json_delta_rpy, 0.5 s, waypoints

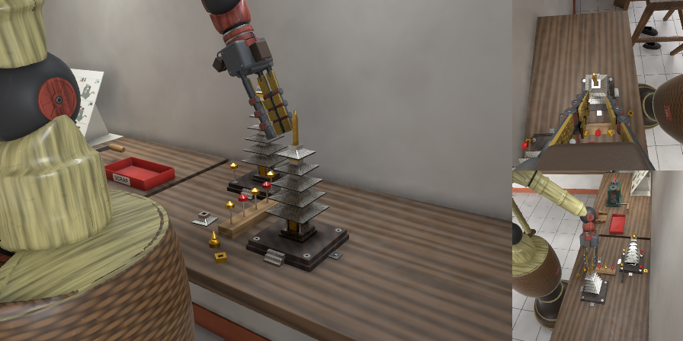R 491 -55 259, 0 -42 -91, -100 2 -1, 33. Base. Camera -257 -604 514, 73 59 -35, 61 -79 -5

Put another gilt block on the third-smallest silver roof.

{"arm": {"position": {"x": -62.6, "y": 30.3, "z": -41.9}, "rotation": {"roll": 0.7, "pitch": 0.5, "yaw": -18.3}, "grip": 0.27}, "base": {"forward": -0.1, "left": 0.0, "turn_left": 0.0}}
